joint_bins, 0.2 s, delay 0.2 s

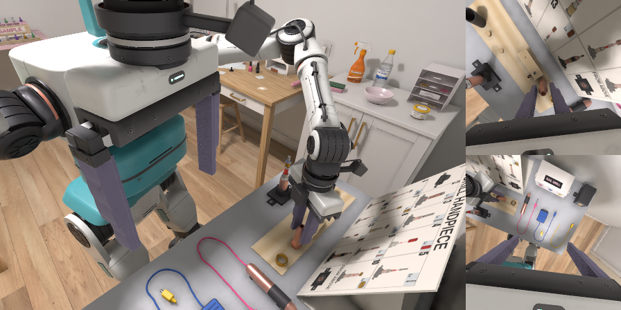R joints 147 40 -117 98 -47 98 -129, 388 -208 356, 0 0 -100, 0 -100 0, 128. L joints 106 12 -121 79 112 -68 108, 513 64 61, 0 0 -100, 77 -64 0, 34. Torso joints 328. Base. Camera 556 -362 588, -39 69 -61, 85 52 4

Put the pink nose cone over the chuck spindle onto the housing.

128 128 128 128 128 128 128 255 127 128 128 128 128 128 128 0 128 128 128 128
